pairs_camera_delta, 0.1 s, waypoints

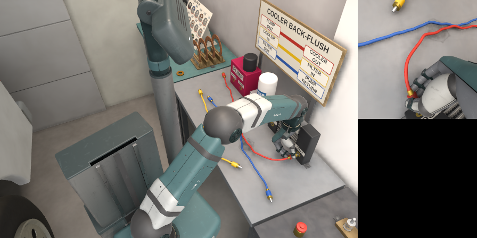R 427 141 1051, 49 84 23, -45 2 89, 12, tips 15 32 124, 21 59 125, 4 58 126. Base. Camera 1696, -10 -70 -71

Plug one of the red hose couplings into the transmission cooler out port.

position x=+6 y=-2 z=+2 rotation rx=-0.2 ry=+0.1 rz=+0.0 grip=-12 thumb thumb_x=+1 thumb_y=+13 thumb_z=-4 index index_x=-1 index_y=-7 index_z=-2 middle middle_x=+0 middle_y=-5 middle_z=-2
